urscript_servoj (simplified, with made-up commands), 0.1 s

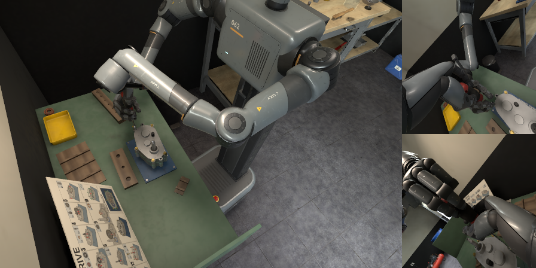R joints 2 61 -42 92 -2 49 133, 465 -177 1084, -19 98 0, 98 19 0, 5, tips 17 36 124, 24 58 124, 6 57 124, -14 58 121. L joints 73 12 -60 79 96 -72 -47, 471 -200 1139, 0 0 -100, 50 87 0, 20, tips 18 -29 122, 25 -65 124, 6 -68 124, -13 -40 62. Torso joints 843. Base. Camera 698 392 1807, -42 -39 -82, -77 62 10
right: servoj([0.0322, 1.0576, -0.7373, 1.6041, -0.0408, 0.8490, 2.3243])
right: rq_move(242)
right: set_thumb([0.017, 0.036, 0.124])
right: set_index([0.024, 0.058, 0.124])
right: set_middle([0.006, 0.057, 0.124])
right: set_ring([-0.014, 0.058, 0.121])
left: servoj([1.2734, 0.2179, -1.0552, 1.3814, 1.6773, -1.2650, -0.8176])
left: rq_move(201)
left: set_thumb([0.018, -0.029, 0.122])
left: set_index([0.025, -0.065, 0.124])
left: set_middle([0.006, -0.068, 0.124])
left: set_ring([-0.013, -0.040, 0.062])
set_torso([0.843])
set_base([0.000, 0.000, 0.0000])

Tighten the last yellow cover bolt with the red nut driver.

right: servoj([0.0301, 1.0583, -0.7361, 1.6092, -0.0418, 0.8448, 2.3234])
right: set_thumb([0.017, 0.037, 0.124])
left: servoj([1.2870, 0.1880, -1.0392, 1.3229, 1.7228, -1.3242, -0.9224])
left: rq_move(192)
left: set_thumb([0.018, -0.028, 0.122])
left: set_index([0.025, -0.068, 0.124])
left: set_middle([0.006, -0.069, 0.124])
left: set_ring([-0.013, -0.040, 0.063])
set_base([0.000, 0.000, -0.0002])
